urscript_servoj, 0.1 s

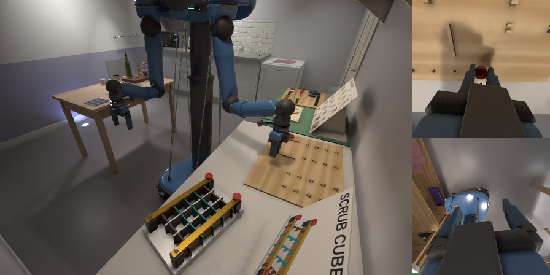R joints 4 -4 119 0 -115 -4, 396 -237 880, 0 0 -100, 0 -100 0, 94. L joints 63 11 101 0 -112 12, 267 585 877, 0 1 -100, 97 -25 -1, 28. Torso joints 701. Base. Camera 1052 610 1400, -77 -37 -53, -44 90 1
servoj([0.0677, -0.0667, 2.0813, -0.0012, -2.0108, -0.0685]) # right
rq_move(0) # right
servoj([1.0989, 0.1899, 1.7641, -0.0081, -1.9498, 0.2131]) # left
rq_move(179) # left
set_torso([0.701])
set_base([0.000, 0.000, 0.0000])

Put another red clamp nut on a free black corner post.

servoj([0.0682, -0.0668, 2.0816, -0.0004, -2.0108, -0.0686]) # right
servoj([0.9756, 0.1649, 1.8063, 0.0001, -1.9706, 0.4703]) # left
rq_move(254) # left
set_base([0.000, 0.000, -0.0001])
